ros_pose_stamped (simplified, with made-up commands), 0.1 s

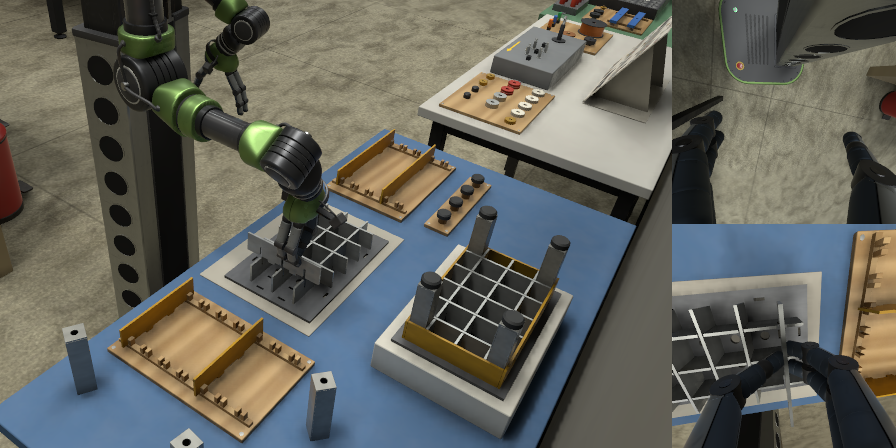R 401 -280 90, -6 -10 -99, -19 -98 11, 0, tips 0 -6 145, 12 8 146, -12 8 146. L -49 223 78, -10 0 -99, -99 5 10, 126, tips 0 75 145, 12 -74 147, -12 -74 147. Base. Camera 727 -1098 822, -24 77 -60, 93 36 9
right_pose: {position: {x: 0.4007, y: -0.2798, z: 0.0902}, orientation: {x: 0.994, y: -0.095, z: -0.024, w: 0.052}}
right_gripper: {position: 0.0000}
right_thumb: {thumb_x: 0.0000, thumb_y: -0.0062, thumb_z: 0.1446}
right_index: {index_x: 0.0115, index_y: 0.0085, index_z: 0.1458}
right_middle: {middle_x: -0.0115, middle_y: 0.0085, middle_z: 0.1463}
left_pose: {position: {x: -0.0488, y: 0.2231, z: 0.0780}, orientation: {x: 0.687, y: -0.725, z: -0.036, w: 0.037}}
left_gripper: {position: 0.1261}
left_thumb: {thumb_x: 0.0000, thumb_y: 0.0752, thumb_z: 0.1454}
left_index: {index_x: 0.0115, index_y: -0.0741, index_z: 0.1465}
left_middle: {middle_x: -0.0115, middle_y: -0.0741, middle_z: 0.1465}
base: {forward: 0.0000, left: 0.0000, turn_left: 0.000}

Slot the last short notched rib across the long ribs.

right_pose: {position: {x: 0.4014, y: -0.2790, z: 0.0881}, orientation: {x: 0.994, y: -0.096, z: -0.024, w: 0.052}}
right_thumb: {thumb_x: 0.0000, thumb_y: 0.0171, thumb_z: 0.1309}
right_index: {index_x: 0.0115, index_y: -0.0133, index_z: 0.1339}
right_middle: {middle_x: -0.0115, middle_y: -0.0137, middle_z: 0.1349}
